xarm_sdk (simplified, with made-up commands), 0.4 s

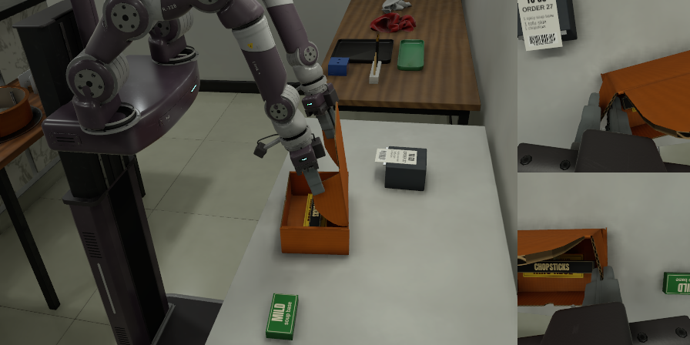R 498 -115 1000, 30 5 -95, 27 -96 3, 2. L 499 149 1002, 35 -7 -93, -32 -95 -5, 13. Base. Camera 661 -1075 1666, -25 81 -53, 97 25 -8
right.set_servo_cartesian([497.9, -114.6, 999.9, 178.2, -17.4, 16.1])
right.set_gripper_position(17)
left.set_servo_cartesian([499.2, 148.6, 1001.5, -177.2, -20.6, -19.8])
left.set_gripper_position(115)
base.move(0.0, 0.0, 0.0)

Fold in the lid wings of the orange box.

right.set_servo_cartesian([485.4, -104.7, 993.1, 178.7, -21.5, 6.3])
right.set_gripper_position(0)
left.set_servo_cartesian([484.8, 140.2, 992.5, -177.8, -28.9, -9.5])
left.set_gripper_position(111)
base.move(0.1, 0.1, 0.0)
